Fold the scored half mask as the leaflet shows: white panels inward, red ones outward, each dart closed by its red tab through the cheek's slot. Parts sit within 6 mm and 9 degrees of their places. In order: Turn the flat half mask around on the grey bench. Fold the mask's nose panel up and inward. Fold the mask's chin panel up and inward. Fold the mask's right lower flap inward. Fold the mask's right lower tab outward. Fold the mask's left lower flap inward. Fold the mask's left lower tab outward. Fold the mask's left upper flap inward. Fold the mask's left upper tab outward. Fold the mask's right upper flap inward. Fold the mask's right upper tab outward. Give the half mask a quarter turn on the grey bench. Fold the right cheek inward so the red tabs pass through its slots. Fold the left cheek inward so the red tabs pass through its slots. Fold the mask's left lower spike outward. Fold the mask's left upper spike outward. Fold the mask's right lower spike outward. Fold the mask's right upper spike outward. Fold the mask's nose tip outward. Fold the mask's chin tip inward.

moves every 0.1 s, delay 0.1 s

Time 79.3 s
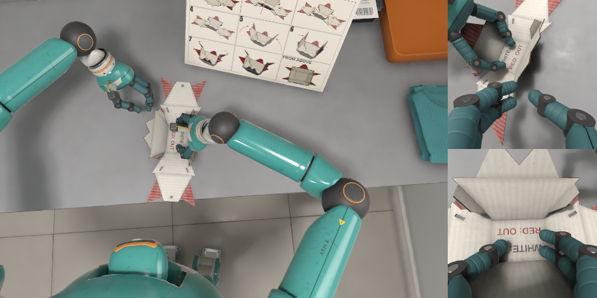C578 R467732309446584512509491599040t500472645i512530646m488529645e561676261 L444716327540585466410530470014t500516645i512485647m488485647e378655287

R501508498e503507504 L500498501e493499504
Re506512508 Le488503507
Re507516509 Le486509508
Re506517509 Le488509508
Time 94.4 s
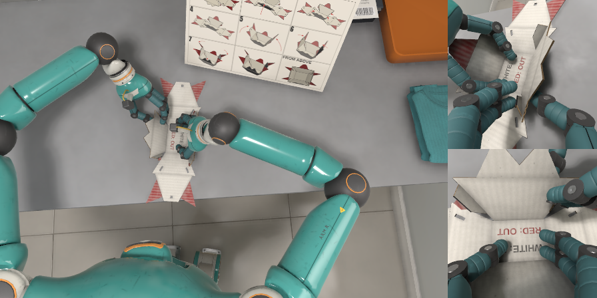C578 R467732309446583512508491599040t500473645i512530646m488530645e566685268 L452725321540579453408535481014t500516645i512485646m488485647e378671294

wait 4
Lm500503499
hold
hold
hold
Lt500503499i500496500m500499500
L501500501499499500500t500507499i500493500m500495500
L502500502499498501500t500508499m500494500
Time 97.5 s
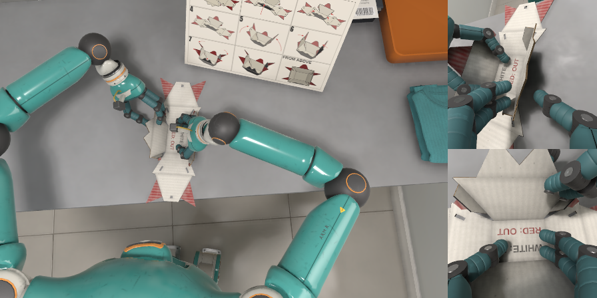C578 R467732309446583512509491599040t500473645i512530646m488530645e566685268 L449725320542578453410540487028t500523646i512478646m488478647e375671293

L501502504
L501502504
hold
hold
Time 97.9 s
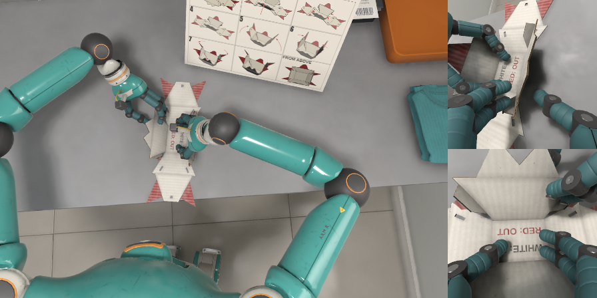C578 R467732309446583512509491599040t500473645i512530646m488530645e566685268 L450725321542578453410540487028t500523646i512478646m488478647e376672294

L499499499
L499496498
L496491503
L495486509499499501500
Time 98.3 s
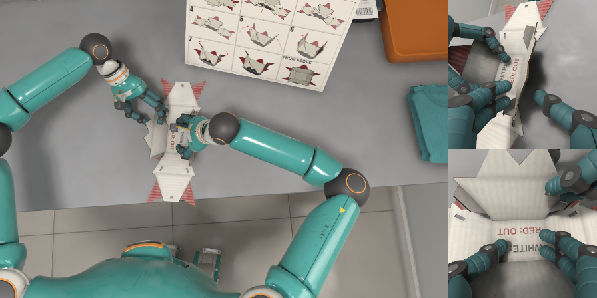C578 R467732309446583512509491599040t500473645i512530646m488530645e566685268 L449724321542578453410540487028t500523646i512478646m488478647e375671293

L499484511497494504500
L505486509495491506500
L505492506497494504500
L502498503
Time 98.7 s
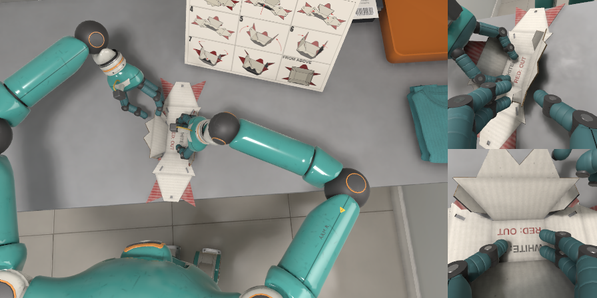C578 R467732309446583512509491599040t500473645i512530646m488530645e566685268 L449717324541578453409535477028t500523646i512478646m488478647e378668294

hold
hold
R501504498 L488497499498485504500t500504500i500496500m500496500
R503496498 L477493498497469509500t500505500i500495500m500495500e454485484
R511482497 L474491496497464510500e450479479
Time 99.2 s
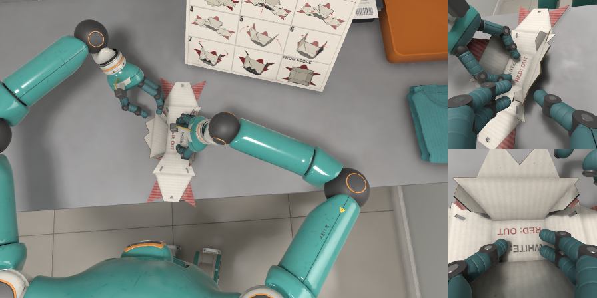C578 R467732309447584512508492599041t500472645i512530646m488530646e566685268 L446716325545579458412530462032t500525646i512476647m488476647e369665291

R519466495t500498500 L480491492497464510500e458478478
R525461494 L492492488497465510500e469478481
R524462497499497500500t500505500i500496500m500496500 L503492484497466510500e481476486
R519468508500485501500t500512500i500488500m500489500 L514494480496467509500
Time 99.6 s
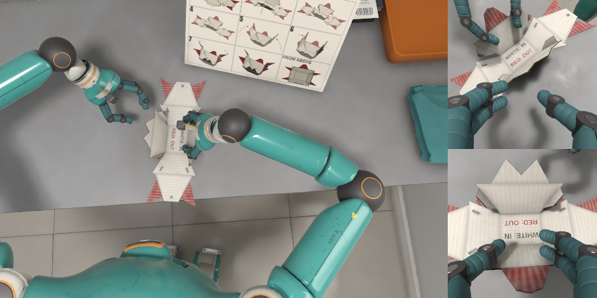C578 R474720307447584512509491599043t500469646i512530646m488530646e572677265 L440713322549584479436518425038t500528646i512473647m488473647e356657285

R513472521501472503500t500512500m500489500 L523493478497467509500
R507484527501464505500t500505500i500489500m500489500 L528494476497467509500
R503496529502462505500t500505500i500495500m500496500 L528494477497470508500
R501510530503462505500t500501500i500499500 L518497486498481505500
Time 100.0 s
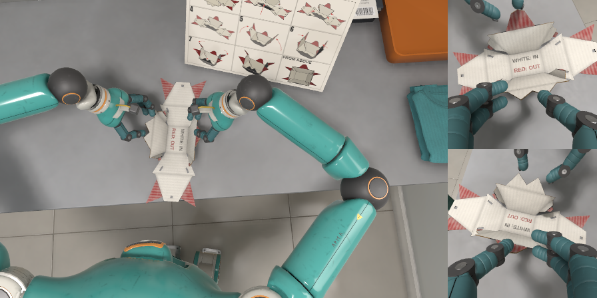C578 R481708314443582493474490596021t500480646i512518646m488519646e569674268 L449710313543590498478508403038t500528646i512473647m488473647e357647283

R501520529503464505500t500506498i500498499m500498499 L506499495499493502500
R501526525502469504500t500502500i500499500m500498500
R501526522502473503500t500504498i500497499m500497499
R501522517502479502500t500507497i500494498m500494498
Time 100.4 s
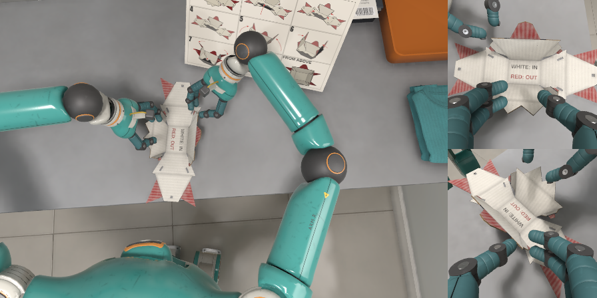C578 R481717326449578464427482566014t500485645i512515646m488516646e543678282 L453709309538592504495506400038t500528646i512473647m488473647e361643285

R500512508502489500500t500499500i500501500m500501500
Rt500501500i500499500m500499500
Rt500503500i500498500m500498500
Rt500505499i500496499m500496499
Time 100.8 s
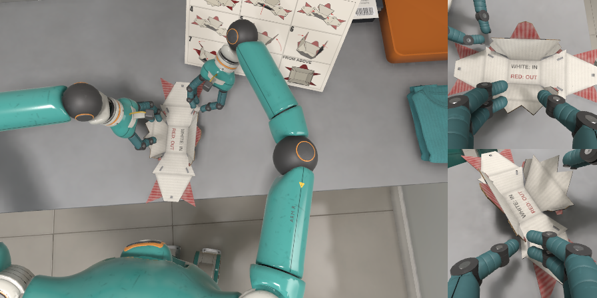C578 R481721329454578458418481554010t500487644i512514645m488514645e537677284 L453709309538592503495506400038t500528646i512473647m488473647e361643285

Rt500496502i500502501m500502501
hold
hold
R501501500
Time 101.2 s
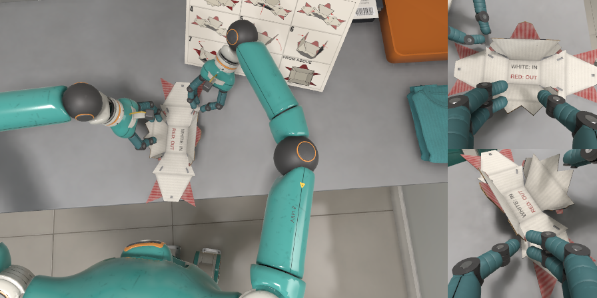C578 R482721329454578458418481554010t500486645i512513646m488514646e537677284 L453709309538592503495506400038t500528646i512473647m488473647e361643285

hold
R501501500
L500500499
hold
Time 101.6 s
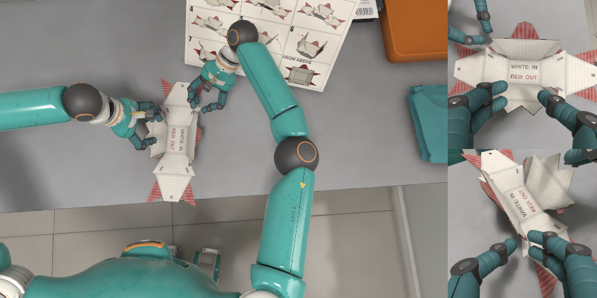C578 R482721329454578458418481554013t500484645i512514646m488515646e537677284 L453709309538592503495506400038t500528646i512473647m488473647e361643285

hold
R499501501 L506512501
R499502501500500499500 L511524501e513509509
L513532501500500501500e516511511
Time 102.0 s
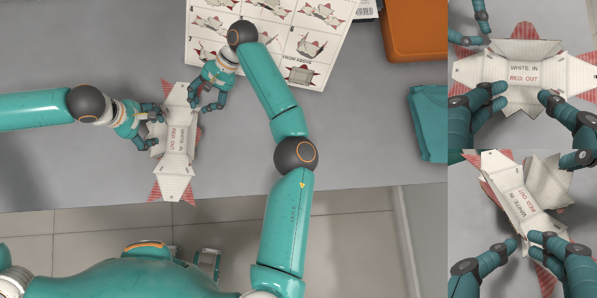C578 R482721329454578458418481554013t500484645i512514646m488515646e537677284 L455712309538592503494506400038t500528646i512473647m488473647e361644286

L514534502e516515511
L515535501e517519511
R499499500 L513532501e515517509
L509525500e511513506
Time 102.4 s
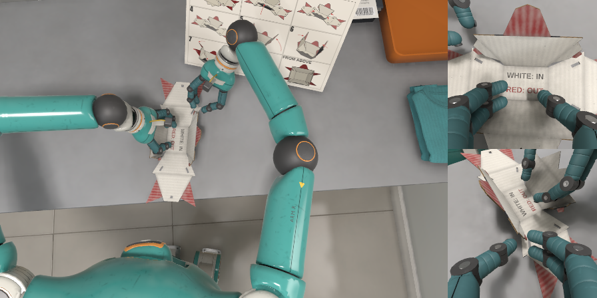C578 R482722329455579458418482554013t500484645i512514646m488515646e537677284 L462729310537593503494506400038t500528646i512473647m488473647e370653292

L505515501
L502511501
L500512500
L500511499
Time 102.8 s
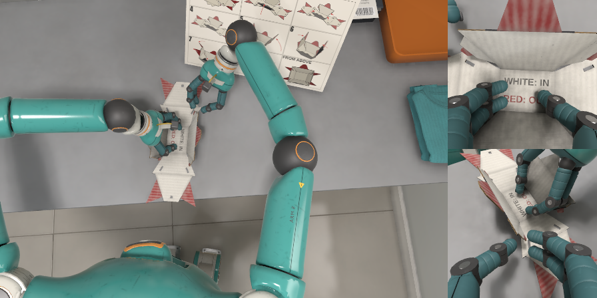C578 R481721329455579458418481554013t500484645i512514646m488515646e537677284 L463733311538592504494507400038t500528645i512473647m488473646e372655292

hold
hold
hold
Lm500500502
hold
